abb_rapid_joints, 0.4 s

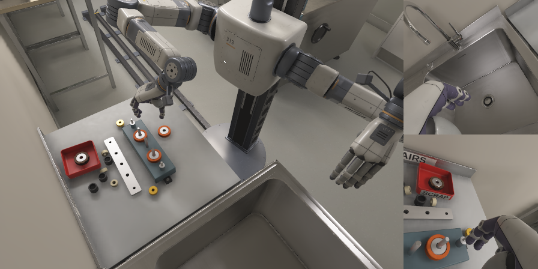R joints 109 20 -98 107 -98 112 -44, 501 -81 978, 1 0 -100, 58 -81 0, 62, tips 15 8 125, 24 85 126, 6 85 125, -10 40 66, -22 39 59. L joints -51 77 103 118 97 -103 16, 323 480 1110, 0 0 -100, -100 0 0, 96, tips 15 12 123, 21 -106 124, 4 -106 125, -13 -107 122, -28 -104 102. Torso joints 593. Base. Camera 833 412 1673, -46 -36 -81, -67 74 5
T_ROB_R: MoveAbsJ [109.3,19.8,-97.5,106.9,-98.2,111.7,-44.2], vmax, fine, tool0;
T_ROB_R: g_MoveTo 61.8;
T_ROB_R: Set_thumb [15.2,8.2,124.6];
T_ROB_R: Set_index [23.7,84.8,125.5];
T_ROB_R: Set_middle [6.2,85.2,125.2];
T_ROB_R: Set_ring [-9.6,39.9,65.6];
T_ROB_R: Set_little [-21.7,39.2,59.2];
T_ROB_L: MoveAbsJ [-50.9,76.9,103.0,118.1,96.8,-103.5,15.7], vmax, fine, tool0;
T_ROB_L: g_MoveTo 96.0;
T_ROB_L: Set_thumb [15.0,12.0,123.1];
T_ROB_L: Set_index [21.1,-105.7,124.2];
T_ROB_L: Set_middle [4.0,-106.2,125.3];
T_ROB_L: Set_ring [-12.6,-106.9,121.5];
T_ROB_L: Set_little [-28.2,-104.4,102.2];
Set_torso [593.3];
Set_base [0.0,0.0,0.0];

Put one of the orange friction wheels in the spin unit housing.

T_ROB_R: MoveAbsJ [112.7,12.4,-108.8,107.9,-86.8,104.8,-23.9], vmax, fine, tool0;
T_ROB_R: g_MoveTo 61.7;
T_ROB_R: Set_thumb [14.6,7.4,124.7];
T_ROB_R: Set_index [23.6,85.6,125.5];
T_ROB_R: Set_middle [6.2,85.1,125.3];
T_ROB_R: Set_ring [-9.7,39.9,64.7];
T_ROB_R: Set_little [-21.6,39.2,59.3];
T_ROB_L: MoveAbsJ [-50.9,76.9,103.0,118.2,96.8,-103.4,15.8], vmax, fine, tool0;
Set_base [0.0,0.1,0.0];
